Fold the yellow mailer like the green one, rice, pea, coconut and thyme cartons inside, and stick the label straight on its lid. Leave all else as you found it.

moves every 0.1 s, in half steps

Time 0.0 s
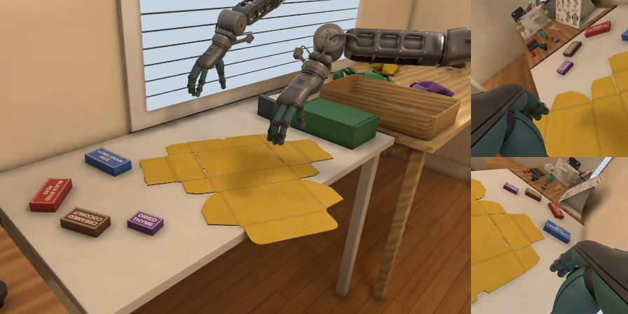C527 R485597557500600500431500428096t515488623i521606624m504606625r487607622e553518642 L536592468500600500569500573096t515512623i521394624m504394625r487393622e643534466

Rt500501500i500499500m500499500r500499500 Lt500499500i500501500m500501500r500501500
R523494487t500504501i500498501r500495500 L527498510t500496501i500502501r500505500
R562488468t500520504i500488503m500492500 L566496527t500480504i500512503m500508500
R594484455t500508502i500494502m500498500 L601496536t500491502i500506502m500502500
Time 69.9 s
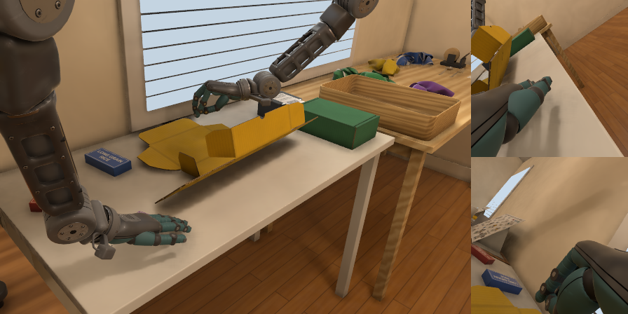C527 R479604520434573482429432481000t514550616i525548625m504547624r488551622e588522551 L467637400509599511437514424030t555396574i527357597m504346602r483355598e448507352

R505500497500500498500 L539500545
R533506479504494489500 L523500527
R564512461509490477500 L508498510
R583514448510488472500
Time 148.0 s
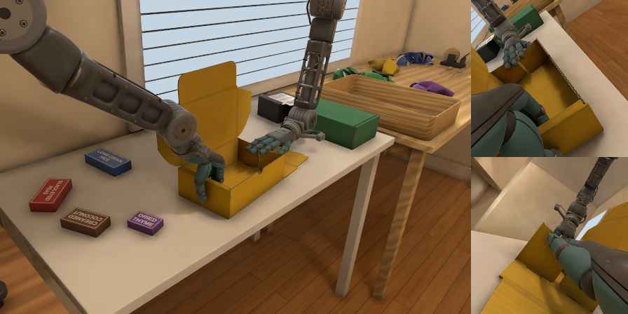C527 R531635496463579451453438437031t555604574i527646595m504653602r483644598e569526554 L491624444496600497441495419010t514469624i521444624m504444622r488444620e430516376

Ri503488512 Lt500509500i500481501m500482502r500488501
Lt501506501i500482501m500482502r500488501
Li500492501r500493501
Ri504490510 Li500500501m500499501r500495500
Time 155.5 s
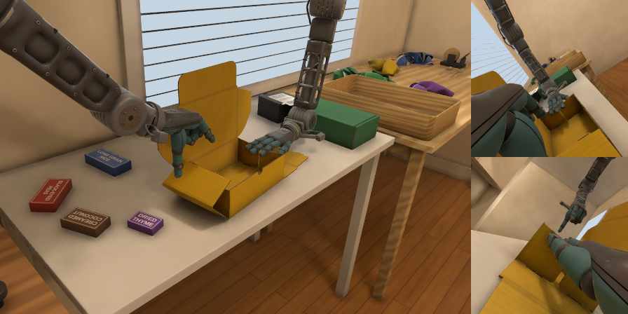C527 R531635496463579451453438437029t555604574i527643597m504653602r482647595e569526554 L485595437523593530443538427069t515512623i515399625m506457575r490460566e425491358

Ri506492509r497491509 Li503496499m499494525r500501518
Li505496499m498469544r498485543
Li505498500m499445541r498453552
Ri505489512 Lm501450524r498440534
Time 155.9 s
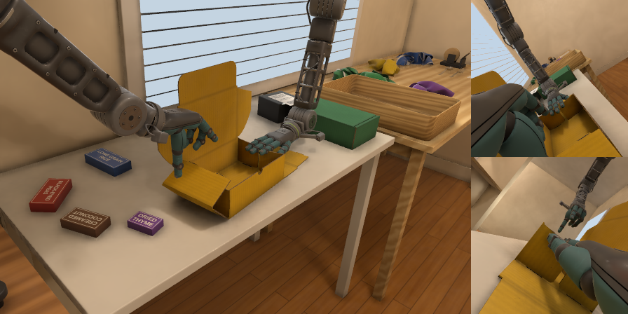C527 R531635496463579451453438437030t555604574i527645595m504653602r483644598e569526554 L485595437523593530443538427085t515512623i520395624m505428620r488445612e425491358

Ri505488512 Lm499469506r500455511
Rr496494507 Lm499485500r500479499
Ri505488512 Lm499493499r500488498
Ri505490510 L498506498504500499500t500496501i500507501m499502499r500500499
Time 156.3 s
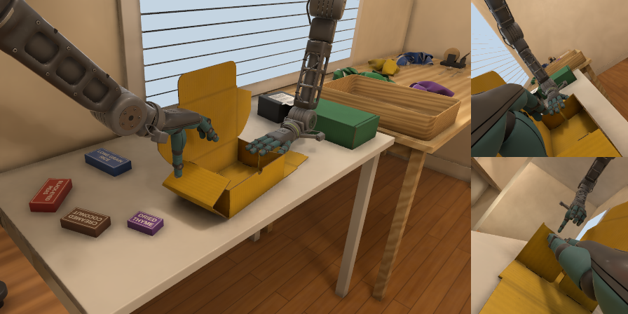C527 R531635496463579450453438437029t555604574i527643597m504653602r482646597e569526554 L485595437523593530443538427096t515512623i521394624m504395626r488398622e425491358

Ri505491509r496494507 L495522493515500489500
Rr496494506 L495538487525500481500t500494501m500504500
L493544486532498476500t500496501m501500500
Ri505491508r495491509 L493544486532498476500t500491502i500504501m500502500
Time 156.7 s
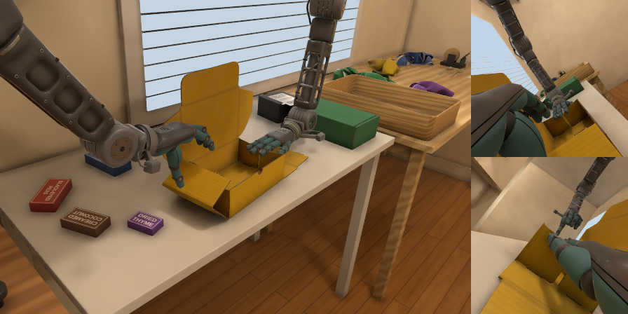C527 R531634496463578450453438437029t555604574i527643597m504653602r484646596e569526554 L484601436533583544449555434091t515506624i521401625m504399625r488401622e428499360

Rr494491509 L491546486531500478500t500499500i500501500m499500500
Rr493493507 L494546489529500478500t500496501i500503501m500502500r500501500
Ri506493507r493492508 L499542496525500481500t500503499i500499500m500501500
Rr492493506 L507534506517500487500t500493501i500505501m500503500r500504500
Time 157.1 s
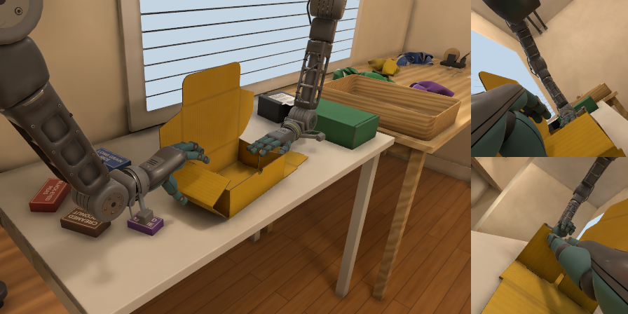C527 R531634495462578451454438437029t555604574i526642598m504653602r484645598e569526554 L483610435545566560460575448085t515502625i521404626m504400625r488401622e434513367

Ri506494507r492492507 L515520517t500499499i500502499m500505500
Ri506493508r492493506 L519510525498500502500t500495500i500502500m500502500r500504500
Ri506492508r492492507 L516502522490500506500t500483500i500508500m500506500r500504500
Rr491494504 L513498517490500508500t501479500i500511501m500506500
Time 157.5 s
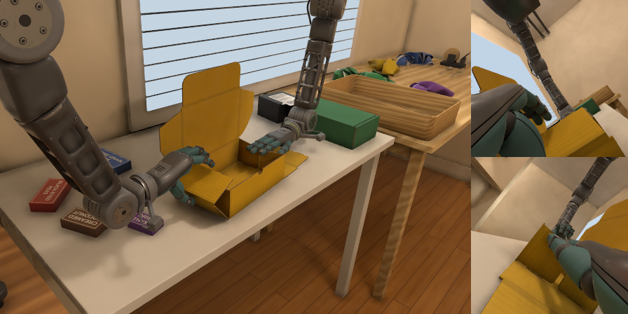C527 R531634495462578451454438437030t555604574i526644596m504653602r484645598e569526554 L487612439546565561460576448074t515495625i521408626m504405625r488406622e436517370

Rr491494504 L509496514490500508500t502469498i499517501m500509500
Rr491496502 L510496512490500508500t501480498i499510500m500505500
Ri506493507r491496502 L510498512490500508500t499514499i500495499m500503500r500505500
Rr491496502 L510500510490500506500t498522499i501494499m500504500r500508500
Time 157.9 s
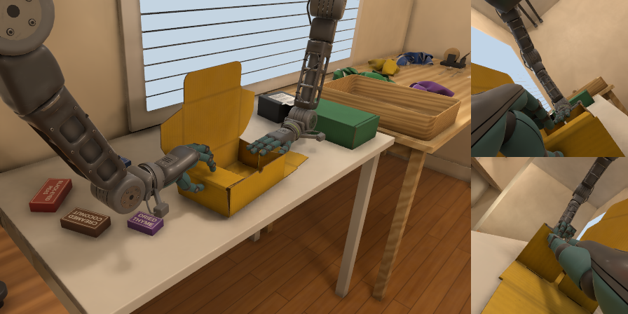C527 R531634495462578451454438437029t555604574i526643597m504653602r483646596e569526554 L489612442541572556456569443043t516475625i520421626m504413625r488409622e435515368

Rr491497500 L508502510490500506500t499522498i501495499
Ri507492508 L508502510488500508500t499509498i500503499m500505500r500506500
Rr493498499 L510502512488500510500t500502499
Rr495496503 L512502513485500511500t500502501i500505500m500505500r500505500
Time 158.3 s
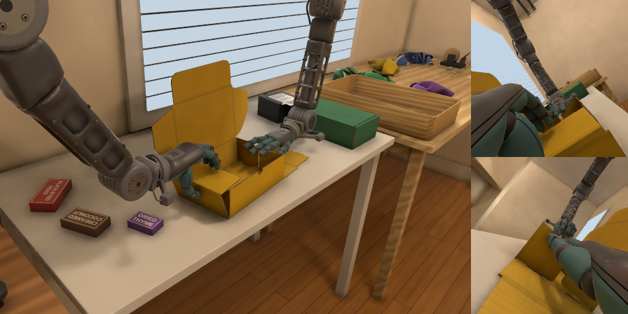C527 R531635496463579451453439437030t555604574i528644596m504653602r476647592e569527554 L490613444537579549452562437063t515496623i521419625m504418625r488418622e434513367

L512504513483500513500t501492501i500503500m500501499r500505500
Ri504491509r497495506 L512504511481500514500t501480500i500507499m500503499
Rr498495507 L510504510476500517500t502467497i500513498m500506499
Ri503491510r499494507 L509504508473500521500t502471496i500512498m500506499
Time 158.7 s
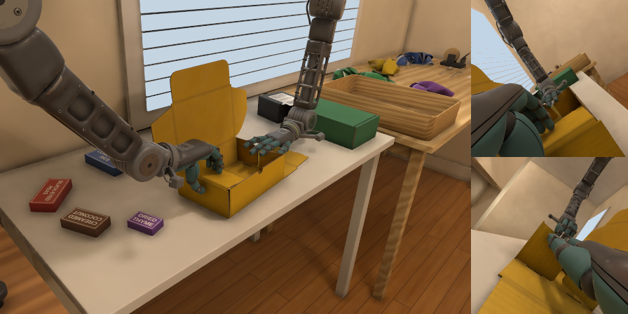C527 R531635496463579451453439437030t555604574i528644596m504653602r475648591e569527554 L492614446528589537446546429043t515482624i521427624m504422624r488422622e433511367

Rr500494508 L507508506471500522500t502477495i500510498m500505499
R506514501r501493508 L509514506471500522500t501493499i500503500m500499500
Ri502490511r502494508 L510520508471500522500t501490498i500509499m500508500r499510500
Ri502490510r503494508 L510520508473500521500t501495499i500506500m500507500r499512500
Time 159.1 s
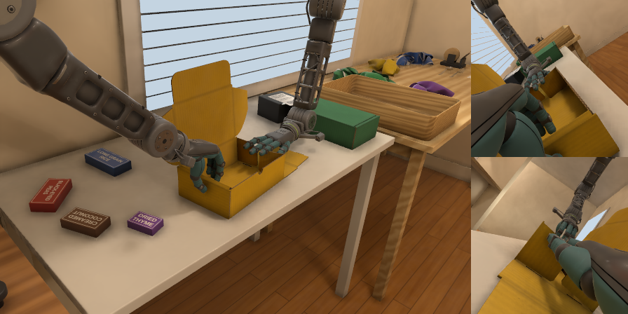C527 R531635496463579451453438437030t555604574i528645595m504653602r478646594e569526554 L491617446511598517441520422029t515474623i521434624m504427624r488425622e431512368

Rr504494508 L507512506483500513500t501497499i500502500r500510500
Ri502489511r504494508 Lt501500500i500497501m500500501
Ri501490510r503494508 Lt500501500i500495501m500498501
L504504501t500502501i500496501
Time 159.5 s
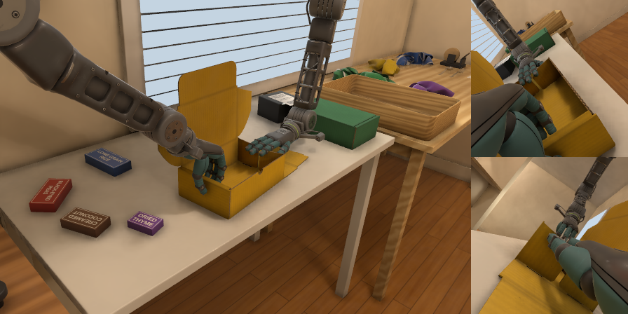C527 R531635496463579451453439437030t555604574i527644596m504653602r485645597e569527554 L492618446506599509440511420029t515477623i521434624m504432625r488435622e431513370

Ri502490511 L504506501500500500500
Ri502489511 L502514500493500505500t500499500i500501500m500501500
Ri503489511r497495505 L500524500485500511500t500499500i500498500m500499500
Rr496495505 L500524500483500513500t501489499i500503500m500502500r500502499
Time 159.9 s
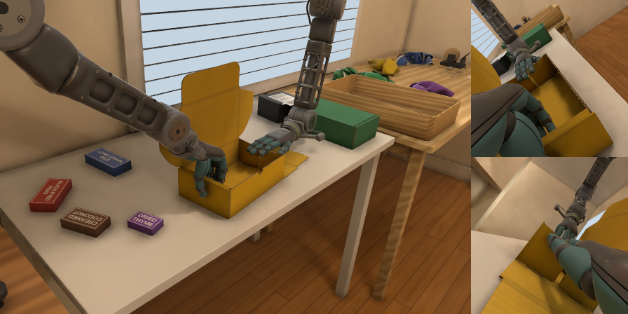C527 R531635496463579451453438437029t555604574i526643597m504653602r486644598e569526554 L492621446502600504440505420032t515478624i521432625m504431625r488434622e431515372

L498518498486500509500t502479495i500509498m500505499r500503499
Rr495496504 L497512495492500507500t503468489i499517495m500508497r500504499
Rr494496504 Lt504466486i499517494m500508497r500505499
L503504503500500500500t503469487i499516494m500508498
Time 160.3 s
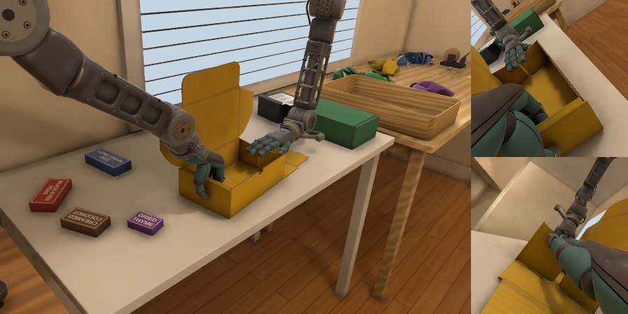C527 R531635495463579450453438437029t555604574i526643597m504653602r484644599e569527554 L491624444496600497440495420006t516461620i520442622m504439622r488439621e432517374

Rr495496504 L503502505t503478491i500514495m500507499r500503499
Ri503490510r496497504 L498502500498500500500t503478490i500518493m501507498r500503499
Rr496497503 L497504497498500502500t503477489i500519493m501508498
Lt503476488i499520492m501509497
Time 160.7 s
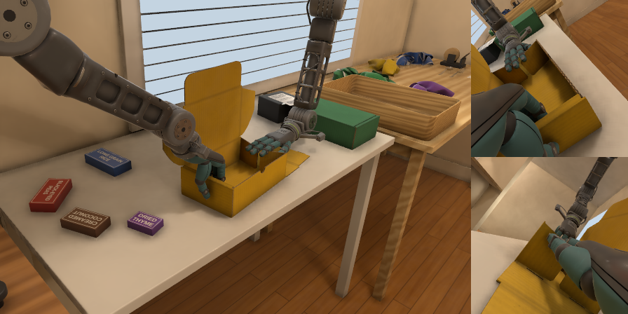C527 R531635496463579451453439437029t555604574i527643597m504653602r482646597e569526554 L491624445496600496440495420004t516460621i523442624m505441623r487441620e431517375

Ri503491510 L495506493498500502500t502475488m500509497
L496506489t501474487
L497508485
Ri503488512 L496506483505502495500
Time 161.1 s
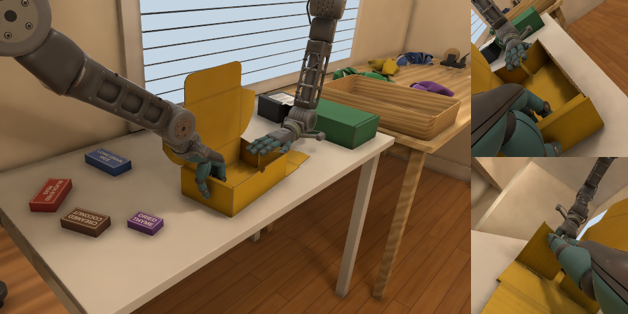C527 R531635496464579451453439436030t555604574i527645595m504653602r482644598e569526554 L491624446496600496440495420003t518461621i529443624m505442623r487441620e431517375

L494506482513502488500i491519491m500509496r501502500
L494504482517502485500
Rr496497503 L493504484519500486500t500475488i492521490
L493502486520500484500m501511494r500504499
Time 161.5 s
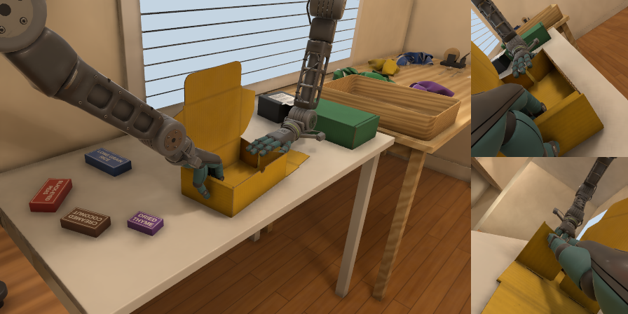C527 R531635496464579451453439437030t555604574i527644597m504653602r482644598e569527554 L491624445506599509440510421003t517459621i524441624m504441624r488440621e432515371

L492502488520500484500
L490500488522500484500t501478490i496523489m501512494r500506498
L492500490519500488500
L493500492502500498500
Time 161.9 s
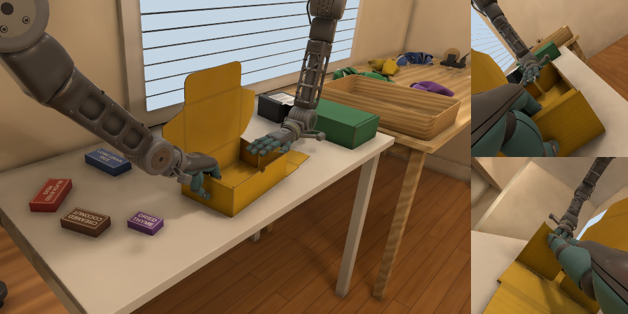C527 R531635496464579451453439437030t555604574i526644596m504653602r482644598e569526554 L491624444516596523442528424003t516458621i519441625m505440625r487439622e433514370

Ri504489511 L495498497488500510500i501522490m500513493r501508497
L494500499480498516500
L494500499478498518500
hold
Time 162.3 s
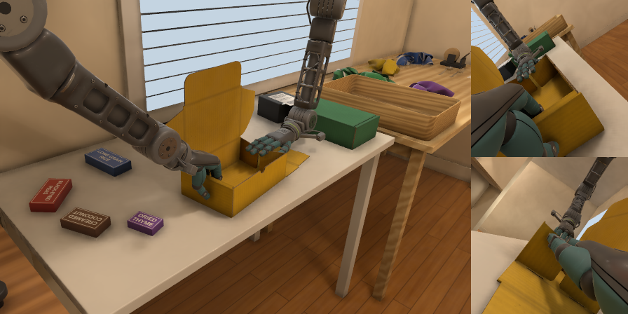C527 R531635496464579451453439437030t555604574i526644597m504653602r482644598e569526554 L491623445508599511440514421003t516459621i520441625m505441624r487440621e432514371

L493502494493500505500
hold
hold
R502508502r496497504 Lt501478490m499513493
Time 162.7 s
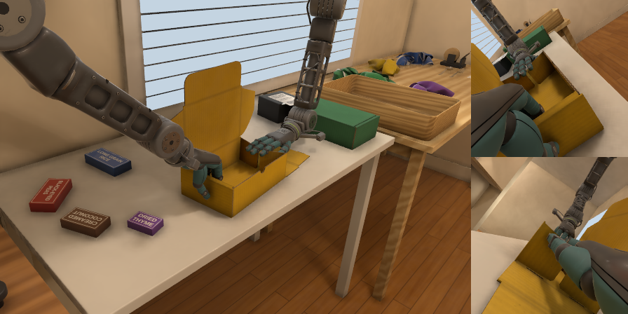C527 R531635496464579451453439437030t555604574i526644597m504653602r482644598e569526554 L491623445506599509440511421003t516459622i520442625m505441624r487441621e431514372

R502496500
R501470494508500493500r497498503
R500446482508502490500r498497503
R499448457512506480500i502497503r500501499e530454539
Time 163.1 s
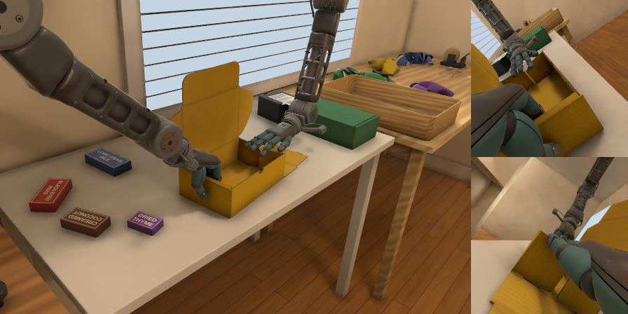C527 R532629494467582454450443435025t555604574i530634607m504653602r479642601e573521561 L490623444506599508440510421003t515460622i520443624m503443623r487442621e431514372

R497466436514510472500i498505495r502503497
R497476421515512468500i497507493r503503497
R500478422517514471500i497507493
R501478437515514477500i498506494r501500499
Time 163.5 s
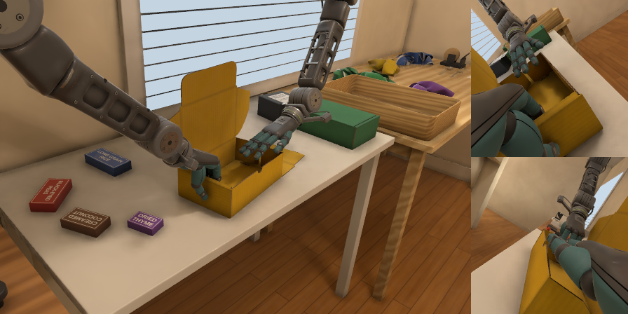C527 R531623480481592466434463435028t555604574i527640601m504653602r482645598e581517561 L490623444506599508440510421003t515461622i520443624m503443623r488443620e431514372

R503482449512512482500 Lt501477489i500519491m502512493
R501484457509512486500
R500484455509512488500r500499500
R501484457511512488500r500499500
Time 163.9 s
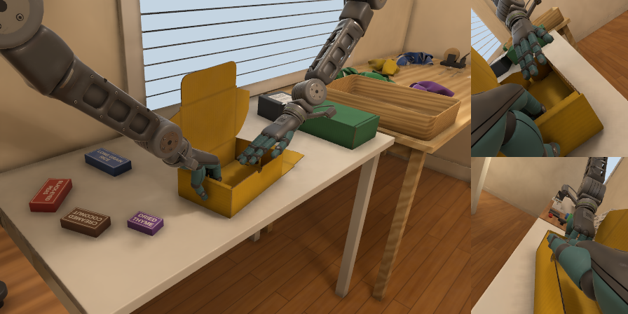C527 R532620470490596475425476439029t555604574i526644597m504653602r482641602e597519548 L490623444506599508440510421003t516461622i523443624m505443623r488443620e431514372

R502484464513512488500r500504495
R501484466513514488500
R498480454515518487500e564490366
R495474440520522484500e558480335
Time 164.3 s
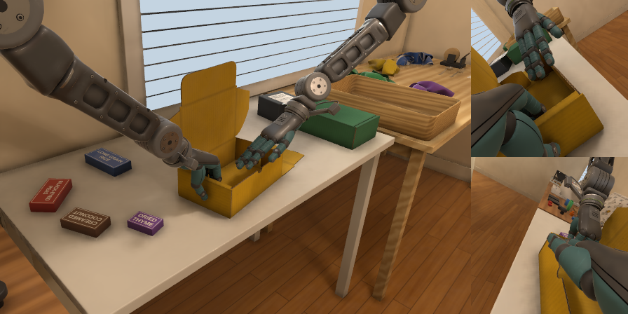C527 R532616461497599484417489445030t555604574i526644597m504653602r483642601e612518524 L490623444506600508440510421003t516461622i523443624m505443623r488443620e431514372

R492470433524526483500e543468309
R490470434525526481500e521454300 Lt499477490i497519491m500512492
R484470433523524478500r500499500e493448306
R479472434521522478500r500503496e472452336
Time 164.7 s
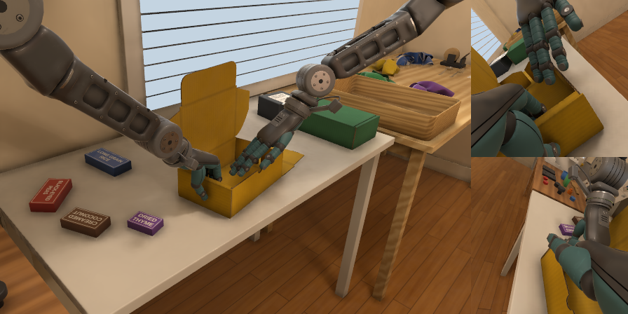C527 R530610448510599500409509460030t555604574i526644597m504653602r483641602e617509484 L490623444506600508440510421003t516461622i523443624m504443623r488443620e431514372

R483482455515514487500e474470402
hold
L500502500502500500500
R500500500
